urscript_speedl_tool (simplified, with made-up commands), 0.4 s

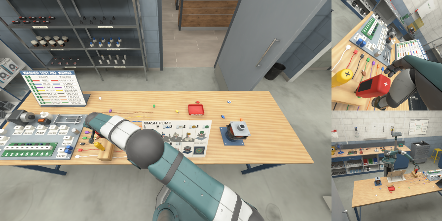R -415 693 331, 6 99 16, -94 0 35, 67, tips 15 6 124, 24 88 126, 7 88 125. Base. Head 35 56. Camera 915, 0 83 56, 100 0 0

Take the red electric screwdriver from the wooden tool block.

speedl(in_tool([0.014, 0.000, 0.075, 0.01, -0.01, 0.00]), a=5)
rq_move(77)
set_thumb([0.000, 0.000, 0.000])
set_index([0.000, 0.000, 0.000])
set_middle([0.000, 0.000, 0.000])
set_base([0.000, 0.000, 0.000])
set_head([0.00, 0.00])
